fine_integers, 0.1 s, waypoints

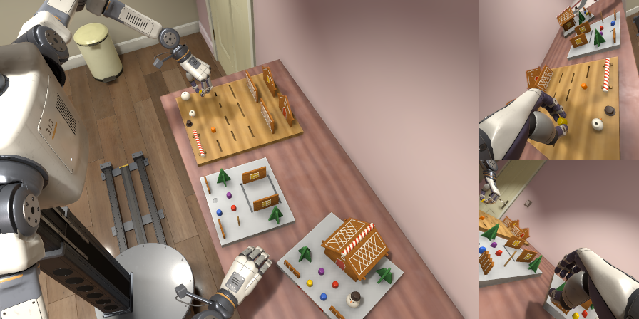R 489 -228 111, 46 49 -74, 52 53 67, 30, tips 15 24 124, 21 69 126, 4 69 125, -12 70 122, -27 72 109. L 420 451 107, 0 1 -100, -79 61 1, 10, tips 15 -33 125, 24 -57 125, 6 -58 125, -10 -41 58, -22 -41 52. Base. Camera 463 -589 1070, 4 59 -81, 98 -16 -7
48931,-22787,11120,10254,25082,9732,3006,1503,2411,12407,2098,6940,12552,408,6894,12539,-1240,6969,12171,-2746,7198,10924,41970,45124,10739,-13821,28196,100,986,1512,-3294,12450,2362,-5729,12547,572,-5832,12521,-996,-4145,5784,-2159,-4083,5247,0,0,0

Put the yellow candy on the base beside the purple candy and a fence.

48932,-22742,11053,10258,25085,9730,3017,1507,2386,12448,2095,6879,12565,408,6890,12542,-1245,7024,12177,-2739,7223,10918,41146,34109,11739,-13680,28279,43,0,1580,-4170,12219,2262,-5217,12369,562,-5453,12348,-1008,-4157,5756,-2124,-4088,5247,5,16,-1
